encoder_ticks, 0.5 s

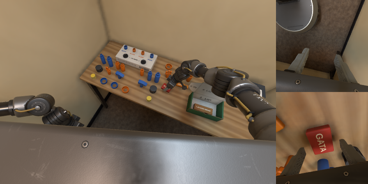R joints 58 16 -94 42 -47 -2 53, 604 -194 42, 12 23 -97, -86 50 1, 80. L joints 32 66 -82 129 -59 -42 117, 226 349 132, 0 -7 -100, 34 94 -7, 60. Torso joints 917. Base. Head 4 62. Camera 115 5 834, 47 3 -88, 7 -100 0
2708,2228,981,2522,1518,2029,2649,80,2414,2803,1115,3515,1382,1574,3376,60,917,0,0,2048,2094,2754

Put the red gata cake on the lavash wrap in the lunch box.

2684,2172,960,2394,1550,2083,2608,72,2414,2803,1115,3514,1383,1575,3374,60,917,0,0,2048,2093,2754
